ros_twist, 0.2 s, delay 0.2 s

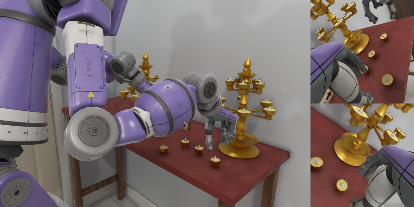R 295 -453 99, 5 -2 -100, 93 -37 6, 52, tips 15 13 124, 24 80 125, 6 80 125, -10 40 66. L 326 -217 123, 5 -2 -100, -46 89 -4, 43, tips 15 -18 125, 24 -76 126, 6 -76 125, -10 -40 66. Base. Camera -406 -649 431, 82 49 -29, 51 -86 1

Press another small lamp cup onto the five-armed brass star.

right_twist: {linear: {x: 0.000, y: 0.000, z: 0.000}, angular: {x: 0.00, y: 0.00, z: 0.00}}
right_gripper: {position: 0.052}
right_thumb: {thumb_x: 0.000, thumb_y: 0.000, thumb_z: 0.000}
right_index: {index_x: 0.000, index_y: 0.000, index_z: 0.000}
right_middle: {middle_x: 0.000, middle_y: 0.000, middle_z: 0.000}
right_ring: {ring_x: 0.000, ring_y: 0.000, ring_z: 0.000}
left_twist: {linear: {x: -0.001, y: -0.002, z: -0.007}, angular: {x: 0.00, y: 0.00, z: 0.00}}
left_gripper: {position: 0.043}
left_thumb: {thumb_x: 0.000, thumb_y: 0.000, thumb_z: 0.000}
left_index: {index_x: 0.000, index_y: 0.000, index_z: 0.000}
left_middle: {middle_x: 0.000, middle_y: 0.000, middle_z: 0.000}
left_ring: {ring_x: 0.000, ring_y: 0.000, ring_z: 0.000}
cmd_vel: {linear: {x: 0.000, y: 0.000}, angular: {z: 0.00}}
